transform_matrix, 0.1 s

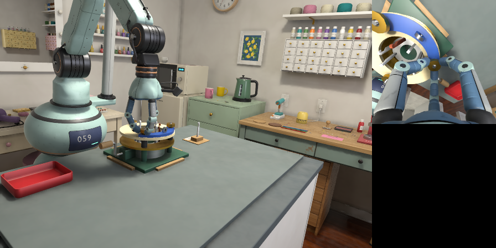R 499 -56 124, 1 0 -100, 22 -98 0, 20, tips 0 -17 146, 16 11 146, -16 10 146. Base. Camera 1036 -553 334, -59 76 -25, 78 63 7
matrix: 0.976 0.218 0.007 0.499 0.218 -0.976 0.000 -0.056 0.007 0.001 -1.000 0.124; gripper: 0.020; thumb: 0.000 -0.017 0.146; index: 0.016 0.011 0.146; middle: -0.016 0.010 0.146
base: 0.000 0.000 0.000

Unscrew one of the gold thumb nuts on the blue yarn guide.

matrix: 0.976 0.218 0.006 0.499 0.218 -0.976 -0.002 -0.056 0.005 0.003 -1.000 0.124; gripper: 0.007; thumb: 0.000 -0.015 0.145; index: 0.014 0.009 0.144; middle: -0.013 0.008 0.144
